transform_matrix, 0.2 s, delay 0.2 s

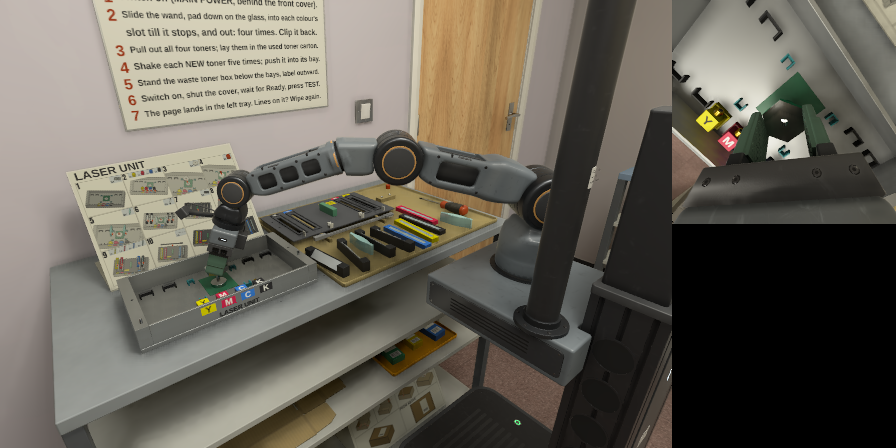R 482 563 69, 18 33 -93, 87 -49 0, 44. Base. Camera -307 773 495, 75 -52 -40, -58 -81 -4
matrix: 0.457 0.870 0.184 0.482 0.807 -0.492 0.325 0.563 0.374 0.000 -0.928 0.069; gripper: 0.044
base: 0.000 0.000 0.000

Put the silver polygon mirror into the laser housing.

matrix: 0.457 0.871 0.183 0.482 0.808 -0.492 0.324 0.563 0.372 0.000 -0.928 0.052; gripper: 0.037
